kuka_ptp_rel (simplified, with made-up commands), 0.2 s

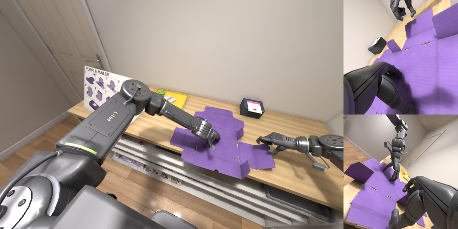R joints 64 56 -77 68 142 -64 -91, 548 -267 75, 7 38 -92, 18 91 38, 31, tips 15 10 91, 13 70 92, 5 37 62, -8 34 56, -18 33 50. L joints 90 15 -121 93 48 -36 68, 522 -47 14, 1 0 -100, -77 63 -1, 70, tips 11 3 104, 18 -80 105, 3 -79 104, -10 -81 102, -23 -80 90. Torso joints 751. Base. Camera 127 29 566, 67 26 -70, 37 -93 0

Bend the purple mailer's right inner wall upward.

R: PTP_REL {A1 -0.53, A2 -1.88, A3 -1.10, A4 -6.69, A5 0.16, A6 -2.80, A7 -4.12}
R: GRIP(31.9)
R: SET_thumb({thumb_x -1.6, thumb_y 1.1, thumb_z 0.5})
L: GRIP(68.0)
